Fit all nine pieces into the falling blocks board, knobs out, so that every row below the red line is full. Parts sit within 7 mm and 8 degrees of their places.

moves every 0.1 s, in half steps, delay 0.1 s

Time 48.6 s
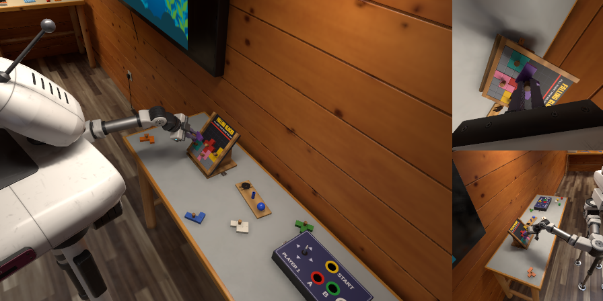C541 R483719512560568541503447585012e365689452

R533524525
R516514510502498499500
R505506503
R501502502
hold
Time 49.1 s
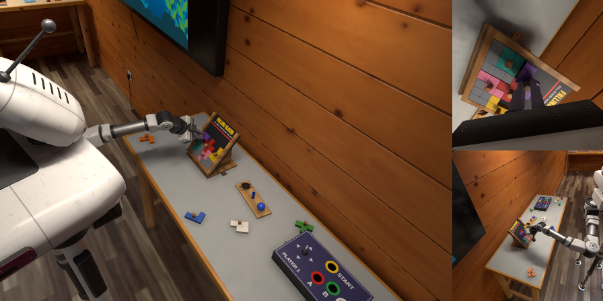C541 R489723517563565543495448585012e370695456

hold
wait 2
R500502500
R503506500503500500500
R504506502
R504506502
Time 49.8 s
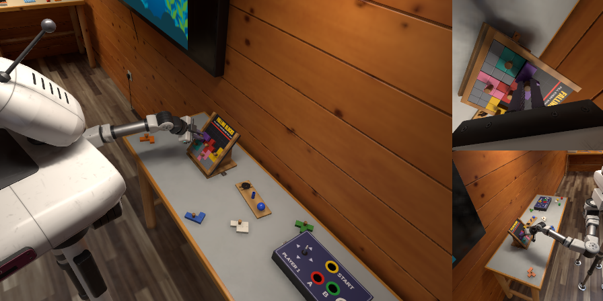C541 R490724517563564544495447585012e370695456

R505506503
R505508503
R508508504
R509510505
R509510505
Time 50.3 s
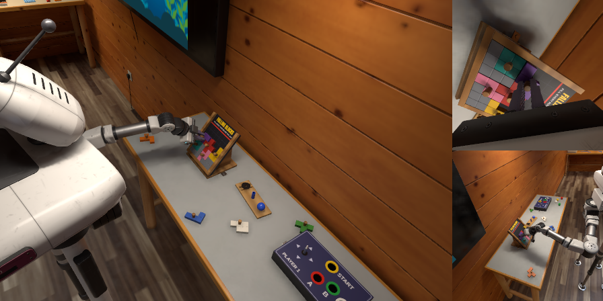C541 R491725518563564544495447585012e371696457

R505508503
R501504502
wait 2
R500502500498500501510
R500502500498500501508
hold
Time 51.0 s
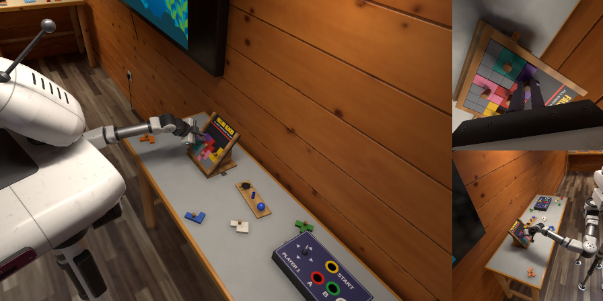C541 R492726519563564544495447585012e373697457

hold
hold
hold
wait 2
R491490495502500499500
R477478487
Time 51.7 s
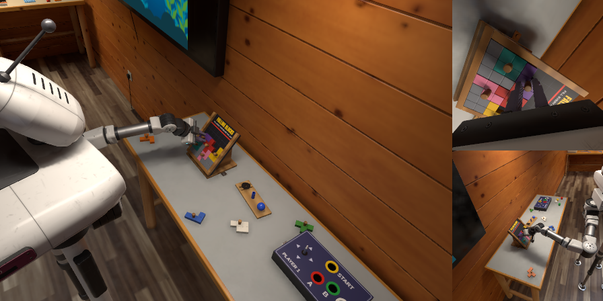C541 R492727519563565543496447585020e373697458

R450462479501502504500
R426460477500508513512
R403480500501516527500
R393506526501524540500e470452478
R388526543499532547500
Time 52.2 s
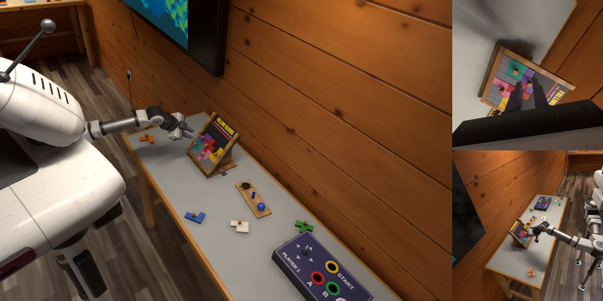C541 R476720516558571540508446584020e363690451

R388530545496534549500
R389530547494536548500
R389530547494538548500
R389530547492540545500
R389528547489540544500
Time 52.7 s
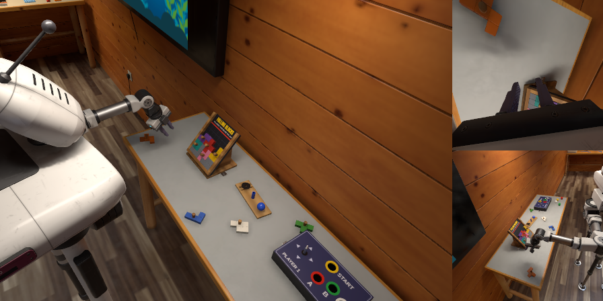C541 R448727528534591523552461576032e363681451

R388528548487540541500
R389530547485542540500
R397536544485540535500
R409542539484534531500
R439542526489522521500
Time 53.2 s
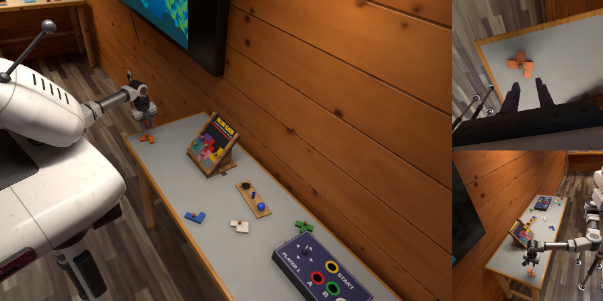C541 R420735539507600504584492554032e371677457

R470538514496512511500
R492524503
R498512501
hold
hold
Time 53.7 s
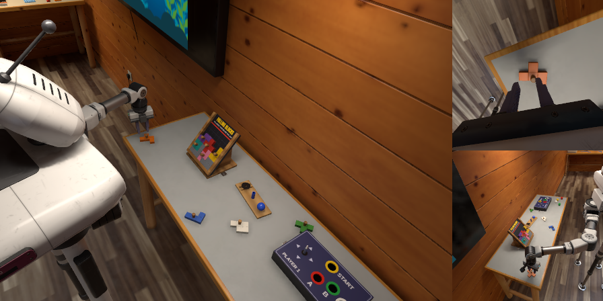C541 R414742542500600500588500548032e376679460

hold
R511508501
R521518504
R521532504498500501500
R512540503
R504540502
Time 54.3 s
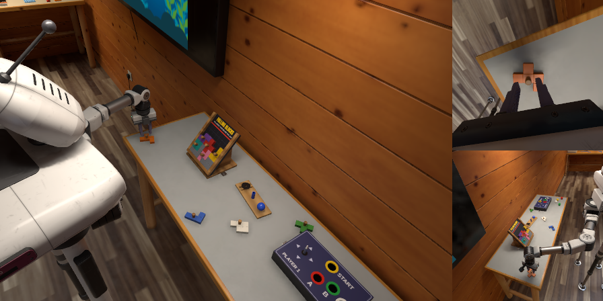C541 R418746542500600500588500548032e377681461

R500532500
R500518500
hold
hold
R500502500500500500468
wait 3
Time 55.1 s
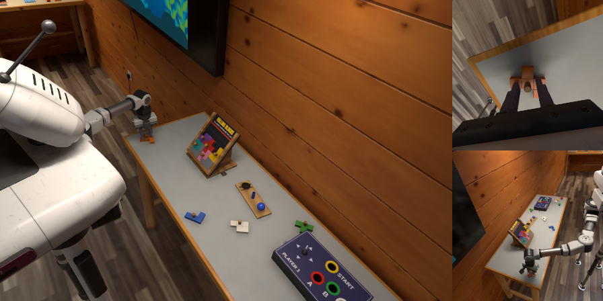C541 R418751543500600500588500548032e378684462

hold
hold
R500502500
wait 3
R500486500
R502466499
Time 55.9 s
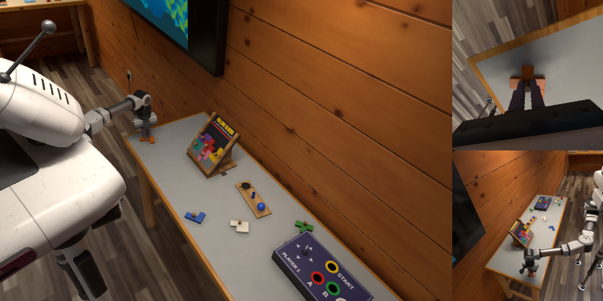C541 R418751542500600500588500548012e378684462

R514434492502498496500
R531416481505496491500
R558424464510492484500
R583444450514488479500
R598462440515488473500
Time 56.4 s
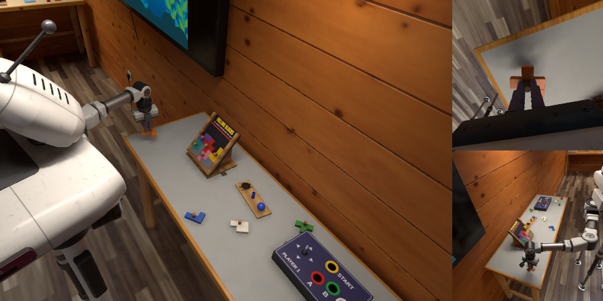C541 R424737539505600504586493550012e374677459

R603468436515488470500
R604472435516488469500
R604470435516486469500e471518480
R603470436514488469500
R603470436514488469500
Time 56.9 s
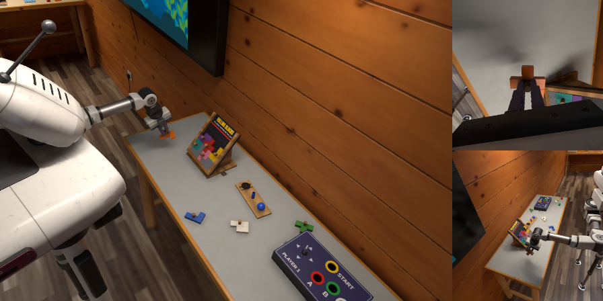C541 R449728523527594519575467557012e365678452

R603470436514488469500
R603468436512488467500
R603468436512490467500
R603468436512490467500
R603468436512490467500
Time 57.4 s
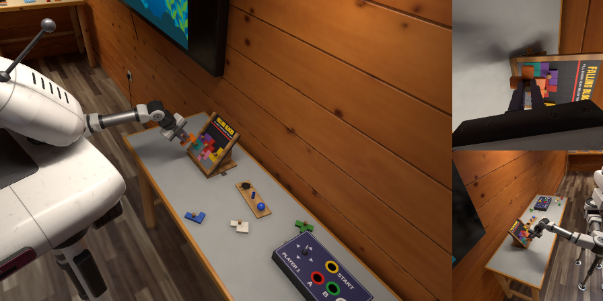C541 R475720507548581533557442558012e364681452

R602472442511492469500
R598496466507494474500
R589520493504496482500
R566532512503498490500
R539528517
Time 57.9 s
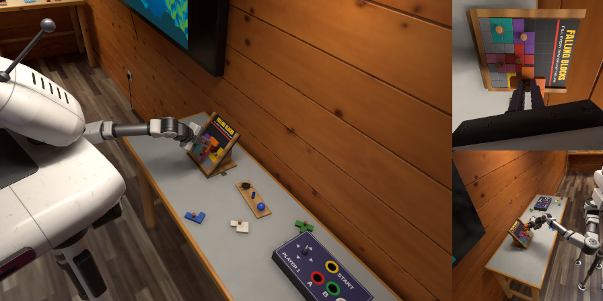C541 R500717496563565542538427557012e373688459

R517516512
R507508505
R501502502
hold
hold
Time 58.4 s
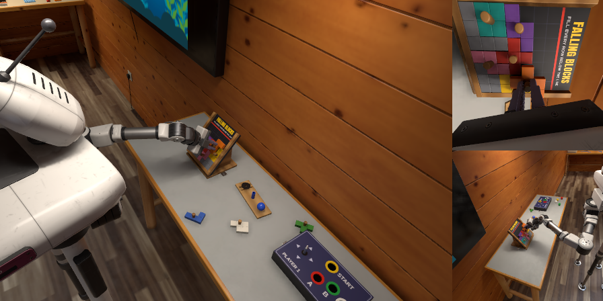C541 R505721499564564543536426556012e378691462

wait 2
R501500502
R501500502500500503500
R502502503
R502504503
R505506503
R507506505
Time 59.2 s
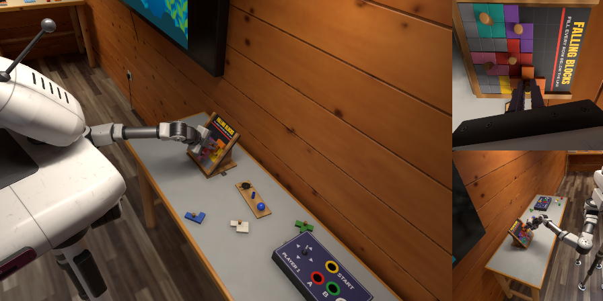C541 R506722499563565543538426556012e379691462

R507510505
R507512505
R505512503
R505510503
hold
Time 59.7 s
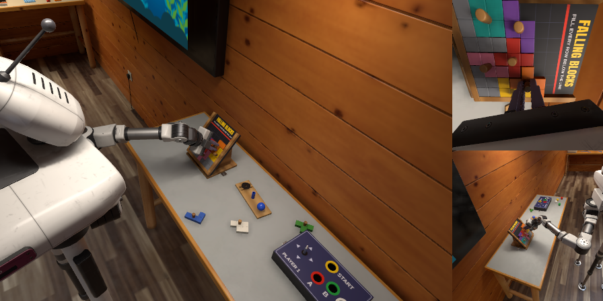C541 R507724500563565543537426556012e381692463

hold
hold
R500500500500500500510
R500500500500500500508
hold
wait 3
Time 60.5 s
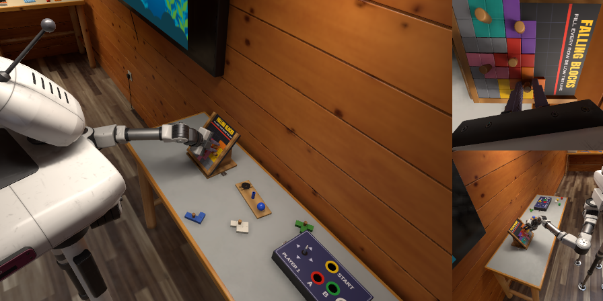C541 R507725500563565543537426556020e381693463

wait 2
R489492493
R481480482
R475462461502504506500
R482454442506510513512
R522472431510518523500
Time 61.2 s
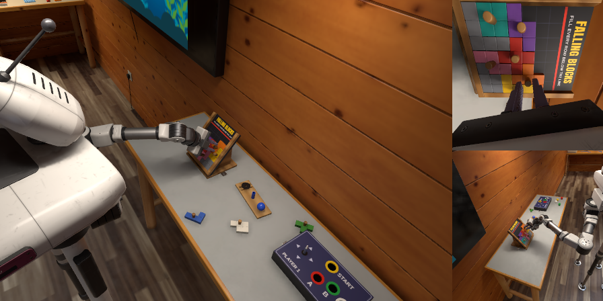C541 R504721497563565543539426555020e378690461

R565500428514526530500
R594520428515530534500
R598522430515532534500
R597520429513532533500
R597518429512534531500
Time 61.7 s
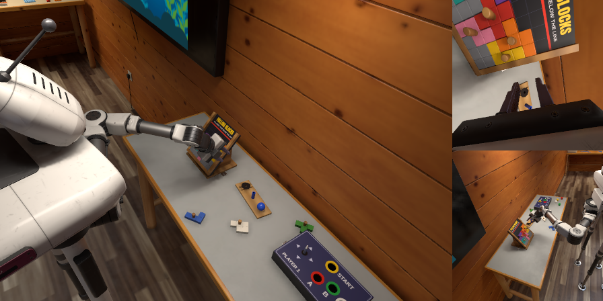C541 R519720479554575538566434536032e397675469

R597520429510534533500
R595520430509534531500
R595520430508536529500
R595518430508536529500e633494481
R595518430508538529500
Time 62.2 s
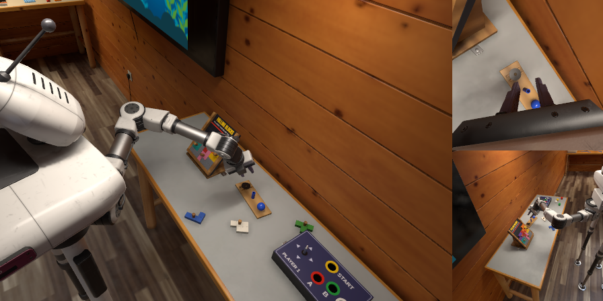C541 R543725462542585531588454507032e432666471

R594518428507538528500
R595518430504538528500
R595518430503538526500
R595520430503540526500
R594520428501542524500
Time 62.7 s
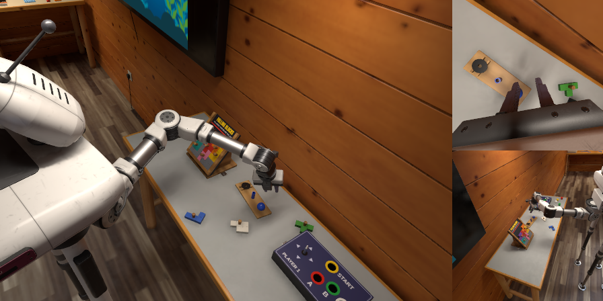C541 R567730444529593524594477475032e464667460

R594518428500542526500
R593518431499540524500
R589526435499538521500
R579532442498536517500
R551538462499524511500
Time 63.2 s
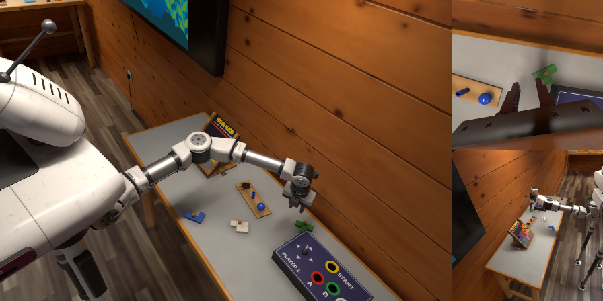C541 R590735426515598516582496443032e493674438

R525536483499512506500
R507524499
R502510503
R501502502
hold
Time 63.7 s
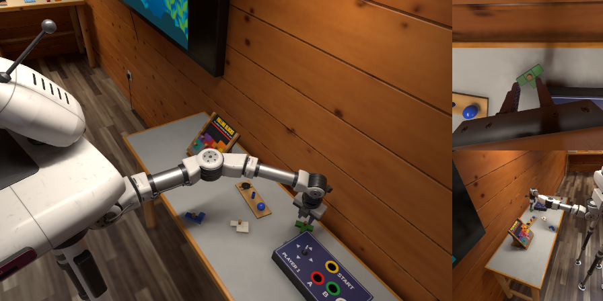C541 R597742421511599513575500434032e501680427

hold
R508508504
R515516506
R514530504
R508536504
